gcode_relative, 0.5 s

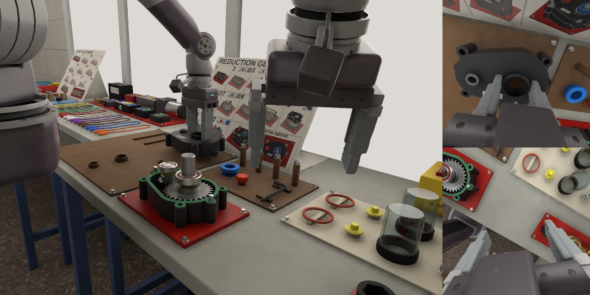R 309 -430 1057, 23 19 -95, 65 -76 0, 94. L 532 21 952, 0 0 -100, 1 -100 0, 48. Base. Camera 13 -607 1168, 66 69 -30, 73 -69 3

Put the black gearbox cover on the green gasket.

T2 G91 G1 X-38.9 Y-40.8 Z52.6 A0.0 B0.0 C0.0 S37.6
